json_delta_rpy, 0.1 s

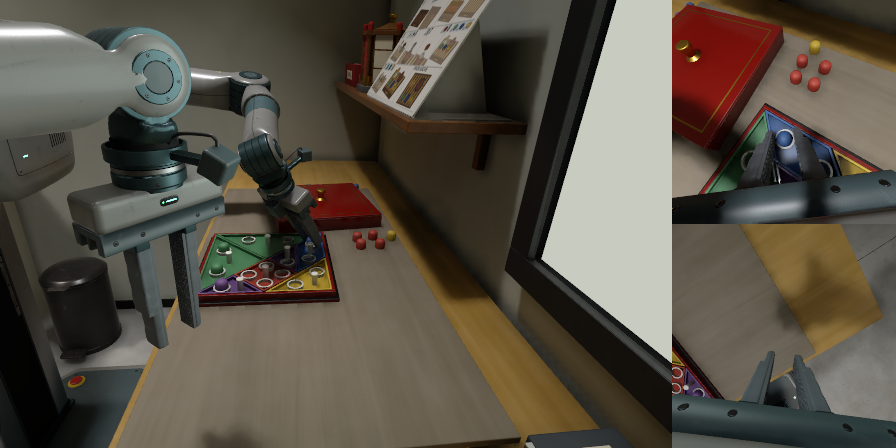R 470 -441 969, 0 0 -100, -64 -76 0, 31. L 650 22 849, 41 35 -84, 64 -77 -1, 31. Base. Camera 598 -800 1247, 12 91 -40, 99 -12 4

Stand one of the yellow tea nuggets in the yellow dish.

{"left": {"position": {"x": 1.7, "y": 0.3, "z": 7.1}, "rotation": {"roll": 0.1, "pitch": 0.0, "yaw": -0.3}, "grip": 0.30}}
